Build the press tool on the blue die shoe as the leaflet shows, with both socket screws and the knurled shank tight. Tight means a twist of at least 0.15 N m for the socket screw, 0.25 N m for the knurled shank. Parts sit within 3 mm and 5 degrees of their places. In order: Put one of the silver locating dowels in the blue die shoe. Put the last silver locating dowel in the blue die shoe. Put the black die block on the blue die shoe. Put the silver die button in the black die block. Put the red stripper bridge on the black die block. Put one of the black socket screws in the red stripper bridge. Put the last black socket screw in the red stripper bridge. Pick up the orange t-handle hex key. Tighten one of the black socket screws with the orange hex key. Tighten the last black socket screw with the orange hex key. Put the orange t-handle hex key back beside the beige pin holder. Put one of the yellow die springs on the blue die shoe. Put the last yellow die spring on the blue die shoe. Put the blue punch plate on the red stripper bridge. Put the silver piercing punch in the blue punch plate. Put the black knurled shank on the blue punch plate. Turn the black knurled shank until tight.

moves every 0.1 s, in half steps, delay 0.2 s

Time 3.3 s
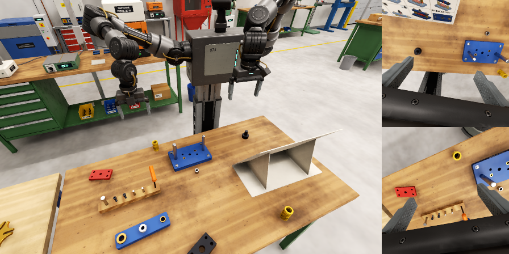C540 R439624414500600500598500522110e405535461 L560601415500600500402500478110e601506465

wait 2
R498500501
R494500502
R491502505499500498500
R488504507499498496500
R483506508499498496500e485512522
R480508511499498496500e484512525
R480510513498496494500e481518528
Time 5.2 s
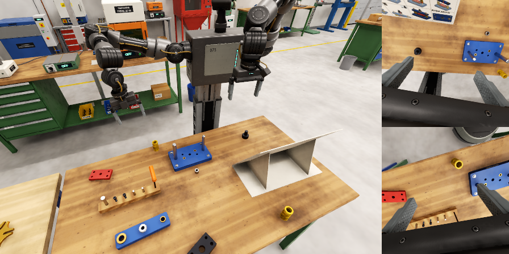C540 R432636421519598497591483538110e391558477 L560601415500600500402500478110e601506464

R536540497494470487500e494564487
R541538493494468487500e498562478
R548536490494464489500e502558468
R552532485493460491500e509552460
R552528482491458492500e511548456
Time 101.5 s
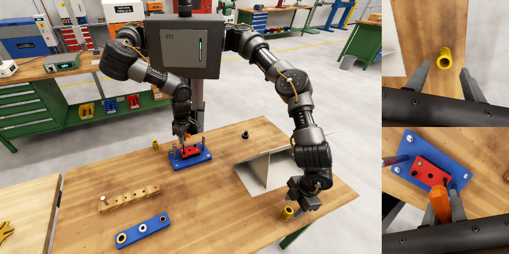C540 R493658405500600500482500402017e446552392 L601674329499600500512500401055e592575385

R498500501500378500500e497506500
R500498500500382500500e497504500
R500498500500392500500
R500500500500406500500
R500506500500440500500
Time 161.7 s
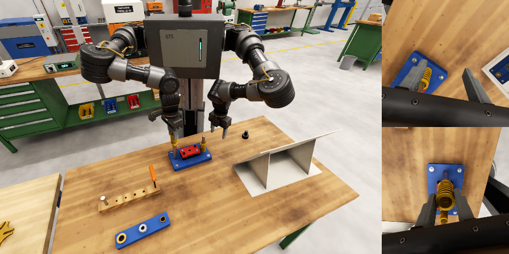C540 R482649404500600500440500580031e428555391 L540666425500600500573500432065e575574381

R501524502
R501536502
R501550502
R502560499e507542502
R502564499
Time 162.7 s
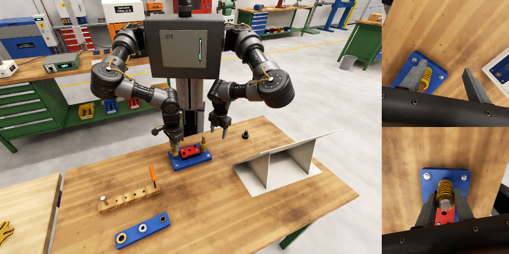C540 R482672404500600500440500580031e430574393 L540666425500600500573500432065e575574381

R503526500
hold
R501504502
hold
hold
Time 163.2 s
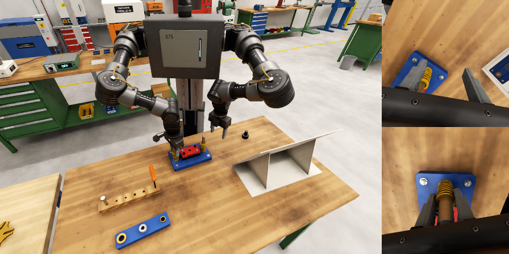C540 R482679404500600500440500580031e431578394 L540666425500600500573500432065e575574381

R501504502500500500540
R501504502500500500540
R501504502500500500540
R500500500500500500533
hold
hold
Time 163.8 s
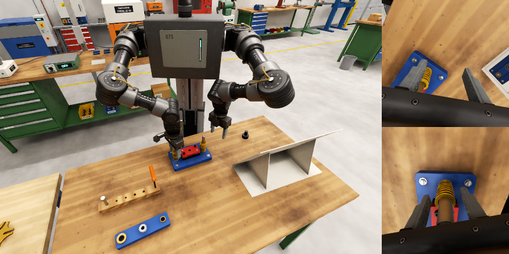C540 R482680404500600500440500580068e431579394 L540666425500600500573500432065e575574381

R500490500
R500474500
R500458500
R500448500
R500442500e498448491
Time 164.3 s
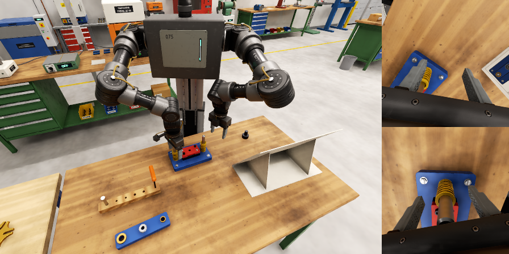C540 R482677404500600500440500580080e431575393 L540666425500600500573500432065e575574381

R498440501
R498444501
R500454500
R489470493500502500500
R471486482500506500500
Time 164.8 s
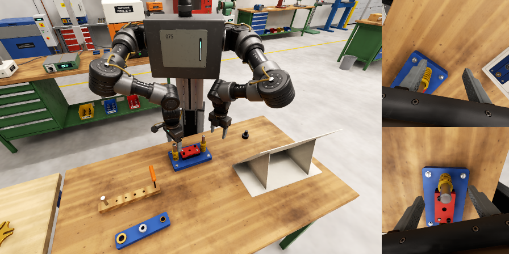C540 R482663404500600500440500580080e430564392 L540666425500600500573500432065e575574381

R447500468500510500500
R427514456502514499500
R418522450502516499500
R423524454500516500500
R440522463498512501500
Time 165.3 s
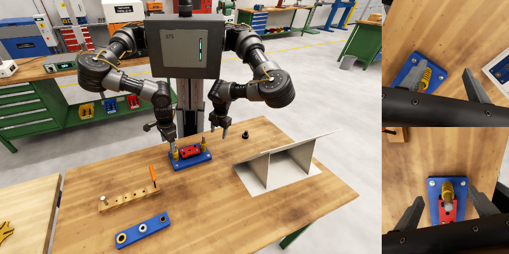C540 R471661397500600500446500584080e415563393 L540666425500600500573500432065e575574381

R465518479498508501500
R484512490
R495506497500502500500
hold
hold
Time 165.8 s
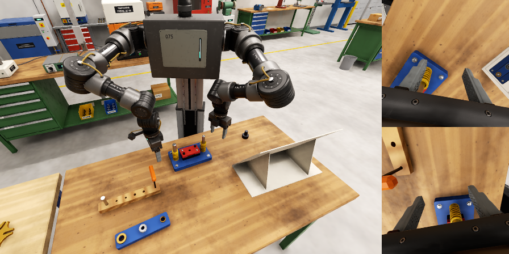C540 R460666390500600500453500588080e408566395 L540666425500600500573500432065e575574381

hold
B500500504
B502500516
B503500533
R504500499 B505500549
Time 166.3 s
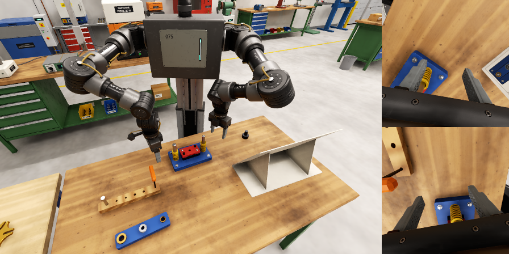C540 R461666390500600500452500588080e410566393 L540666426500600500574500432065e577574382

L506502501 B506500560
B506500566
R503498500 B506500567
B506500562
B505500552
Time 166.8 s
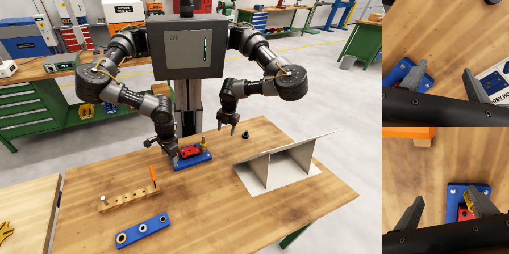C540 R484666381500600500435500576080e435566373 L555666433500600500586500449065e601574400

R497500500 B504500539
B503500523
hold
R494500499 L496498498
hold
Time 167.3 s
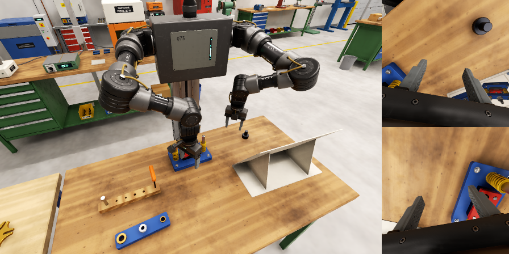C540 R502666378500600500425500566080e451566364 L564666440500600500593500463065e612574411

hold
R501500502
hold
hold
hold
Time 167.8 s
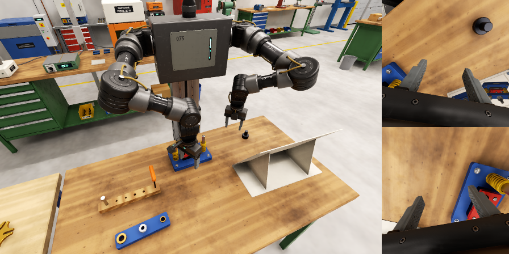C540 R501666378500600500425500566080e450566364 L563666440500600500593500462065e612574411

hold
R498494494 L504494502500494500500
R495488481500502500500 L512488506500484500500
R491492453500508500500 L528494513500462500500
R485500426500512500500 L545506521500438500500
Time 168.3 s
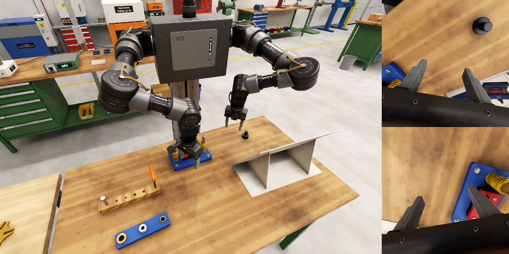C540 R501665377500600500425500566080e450565364 L564665440500600500594500465065e613573411

R477510401500514500500 L558518528500414500500
R472518384500516500500 L569524532500400500500
R465524378500518500500 L574530536500394500500e608528601
R454524381500520500500 L573530534500398500500e603526615
R436524387497520500500 L563530532500412500500e588524611
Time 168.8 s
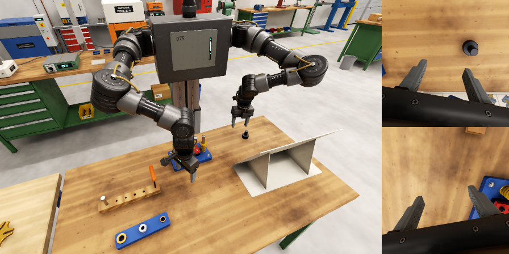C540 R496667355500600501433500574080e445566364 L576668446500600500596500529065e632576426

R422524398497520500500 L549528523500432500500e563524598
R405526412497518500500 L526526513499460498500e538528567
R395526422500518500500 L511522504499482498500e516520536
R393526432500518500500 L503514500
R395526438500518500500 L500506500
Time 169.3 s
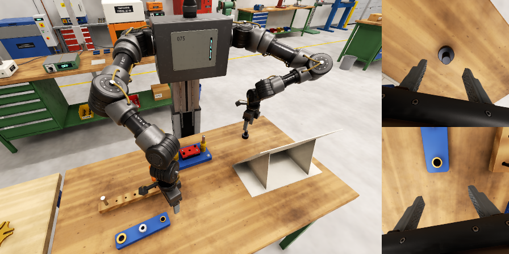C540 R478673329500600500446500584080e439570364 L589676452500600500562500578065e646583447

R410526451498514501500
R433522464497510500500
R461522480497506500500
R483520491
R499514498 L500500500
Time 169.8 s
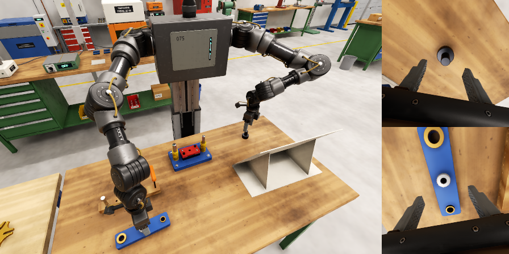C540 R456680316500600500457500590080e436577366 L589677452500600500562500579065e646583448

hold
R502500499
hold
hold
R498516501501502502500
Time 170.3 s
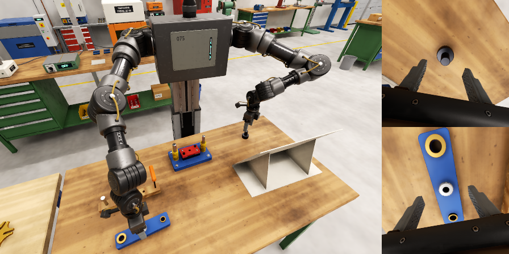C540 R455682316500600500457500590080e437579366 L589677452500600500562500578065e646583448

R501534502
R502550503
R501554502
R498546501e532544515
R500530500
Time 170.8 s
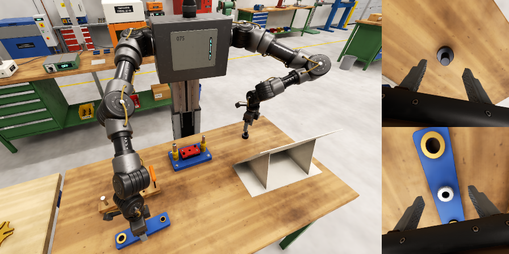C540 R455691316500600500458499591080e444587369 L589677452500600500562500578065e646583448

R500514500
hold
R499500498
hold
hold
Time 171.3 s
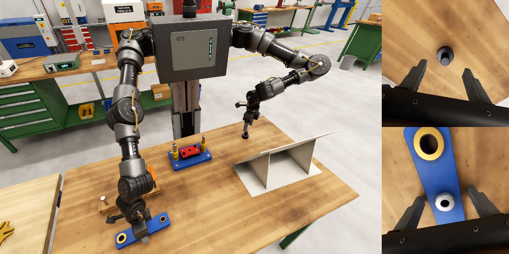C540 R455695316500600500458500591080e447591370 L589677452500600500562500578065e646583448

hold
R500500500500500500460
R500500500500500500460
R500500500500500500460
R500500500500500500460
R500500500500500500460
R500500500500500500490
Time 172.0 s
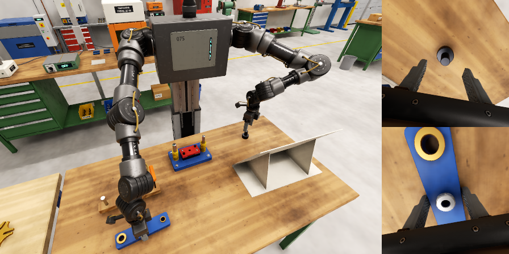C540 R455695316500600500458500591053e448592370 L589677452500600500562500578065e646583448

R501494502500500500490
R504484505500500500490
R520472512
R543458525
R571444538499502498500
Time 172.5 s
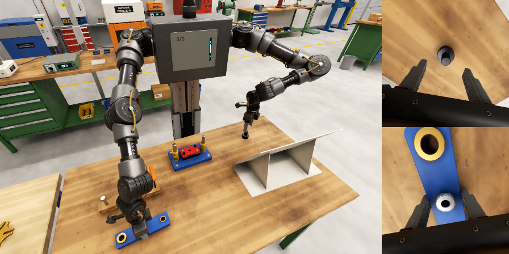C540 R456694317499600501458499591053e445589369 L589677451500600500562500578065e646583448

R596428554
R611430563
R613438566500500497500
R610448571e525466493
R604446576502502499500e533466494
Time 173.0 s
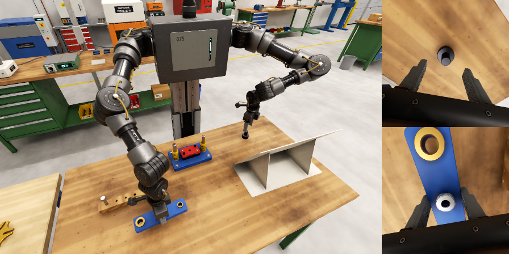C540 R478682330499600500459500591053e442578366 L589677452500600500562500578065e646583448

R597442587
R584442597
R570442608499500498500
R553442616
R535444622502502499500e513482497
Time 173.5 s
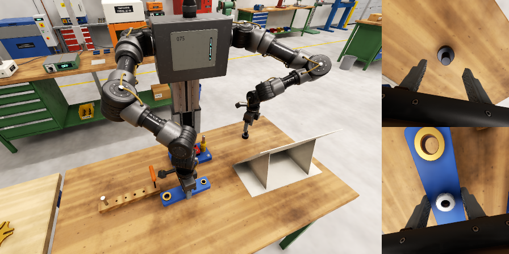C540 R501671352499600499461500592053e449572365 L589677452500600500562500578065e646583448

R519446628e512482499
R507446632e519466498
R496448633e532446498
R487452632502500499500e540436499
R481456635e549452504
